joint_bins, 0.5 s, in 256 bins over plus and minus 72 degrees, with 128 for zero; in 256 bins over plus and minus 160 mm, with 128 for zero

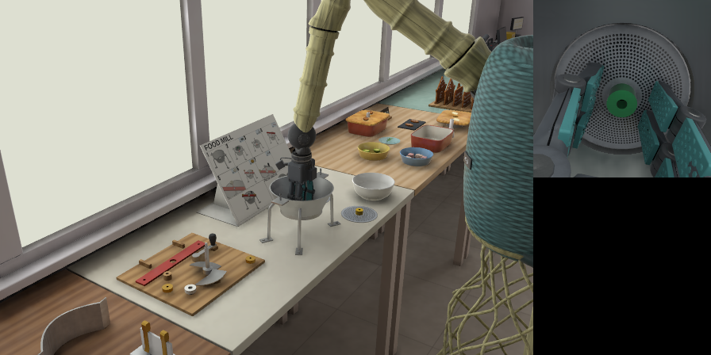R joints 130 13 -4 118 -24 -11 44, 612 -330 109, 0 0 -100, -54 -84 0, 46. Torso joints 812. Base. Camera 590 1313 916, 7 -91 -40, -100 -7 -2

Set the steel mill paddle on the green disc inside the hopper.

140 131 129 131 123 119 130 104 128 128 128 128
